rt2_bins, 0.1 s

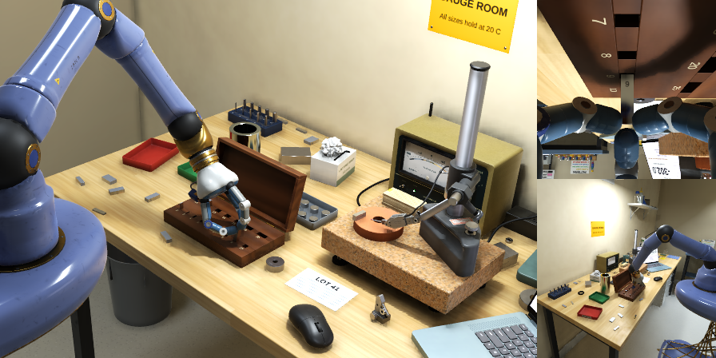R 520 -60 59, 0 -68 -73, 87 -36 34, 7, tips 0 -12 133, 11 7 133, -8 5 131. Base. Camera -435 -1043 942, 63 60 -48, 70 -71 3

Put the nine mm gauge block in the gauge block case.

0 128 128 128 128 128 128 255 128 128 128 128 128 128 128 128 128 128 128 128
